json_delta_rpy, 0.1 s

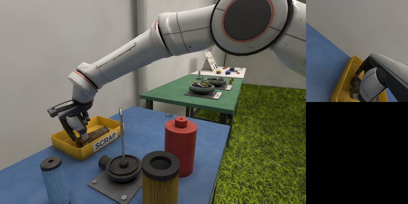R 905 -75 35, -2 -16 -99, 99 -17 1, 32, tips 21 30 176, 22 103 178, 9 63 98, -14 58 87, -31 57 79. Camera 393 319 383, 41 -86 -31, -90 -43 0

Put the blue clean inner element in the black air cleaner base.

{"arm": {"position": {"x": -0.3, "y": 0.0, "z": 16.5}, "grip": 0.26, "middle": {"middle_x": 0.0, "middle_y": -0.1, "middle_z": 1.2}, "ring": {"ring_x": 0.2, "ring_y": 0.3, "ring_z": 1.6}}}
